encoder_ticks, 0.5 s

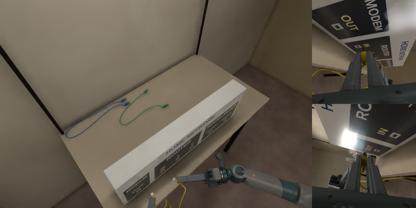R joints 28 19 -37 75 -61 27 -8, 746 -16 118, 59 81 -5, 9 -12 -99, 12. L joints 40 37 -57 75 -45 24 -1, 761 132 116, 57 -79 -23, 8 -22 97, 12. Torso joints 825. Base. Camera 610 242 997, 47 -41 -78, -66 -75 0
2362,2268,1632,2896,1352,2352,1959,12,2501,2469,1405,2904,1537,2318,2042,12,825,0,0,2048

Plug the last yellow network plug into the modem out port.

2290,2102,1803,2770,1399,2288,1784,0,2312,2262,1739,2763,1610,2338,1737,0,825,0,0,2048
